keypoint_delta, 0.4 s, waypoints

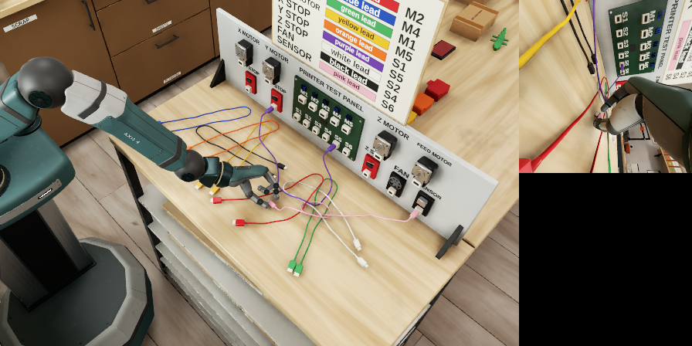R 19 990 694, 53 76 -38, 78 -26 56, 8, tips 15 30 124, 15 64 125, 6 43 74. Base. Camera 1009, -1 78 62, 100 1 0

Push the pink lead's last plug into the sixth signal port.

R499495483497517529509503524t503496501i500500500m500500500 B500500500
